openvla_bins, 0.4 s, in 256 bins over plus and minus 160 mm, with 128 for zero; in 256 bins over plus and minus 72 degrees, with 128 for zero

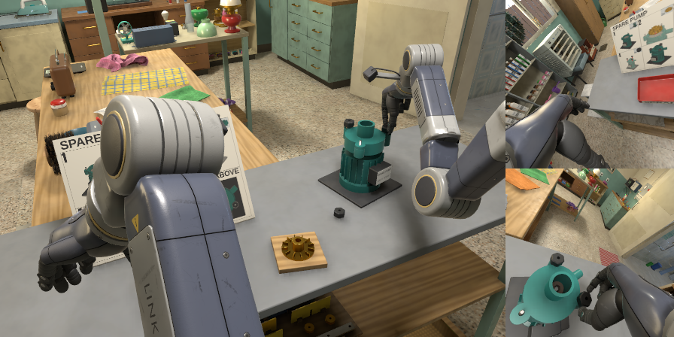R 361 -118 1063, 4 85 53, 3 -53 85, 17, tips 15 24 124, 16 68 125, 7 44 69, -9 41 61, -21 40 54. L -148 129 442, 5 85 53, 89 20 -40, 96, tips 15 12 123, 21 -106 124, 4 -106 125, -13 -107 122, -28 -104 102. Base. Camera 667, -4 -85 -53

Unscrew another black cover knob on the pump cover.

128 130 130 132 199 173 46 128 128 128 128 129 128 127 127 131 128 127 130 128 128 130 128 128 128 128 128 128 255 128 128 128 128 128 128 128 128 128 128 128 128 128 128 128 128 128 128
